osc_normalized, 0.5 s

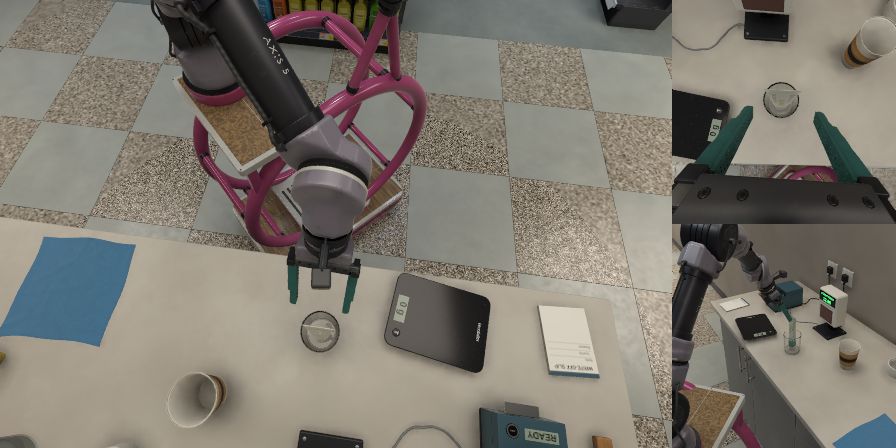R 361 570 208, 35 31 -88, 68 -74 0, 80. Camera 395 655 762, -24 -30 -92, -80 60 1

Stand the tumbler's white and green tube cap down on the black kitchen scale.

[0.154, 0.166, -0.389, 0.007, 0.006, 0.065, -0.50]
